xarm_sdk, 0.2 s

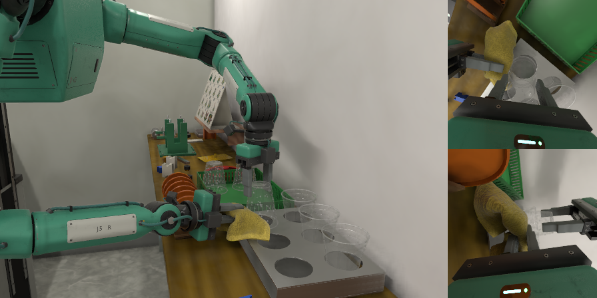R 472 11 87, 87 46 -17, 15 8 99, 16. L 527 37 138, 1 0 -100, 83 56 1, 59. Base. Camera 347 -817 452, 11 97 -23, 99 -11 0
right.set_servo_cartesian([471.7, 11.0, 86.7, 99.7, 0.3, 117.6])
right.set_gripper_position(124)
left.set_servo_cartesian([527.1, 36.7, 138.3, 179.6, 0.3, 124.2])
left.set_gripper_position(457)
base.move(0.0, 0.0, 0.0)

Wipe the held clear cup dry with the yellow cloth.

right.set_servo_cartesian([479.8, 1.9, 93.6, 99.7, 0.0, 117.5])
right.set_gripper_position(68)
left.set_servo_cartesian([526.2, 35.7, 137.1, 180.1, 0.2, 124.5])
left.set_gripper_position(439)
base.move(0.1, 0.1, 0.0)
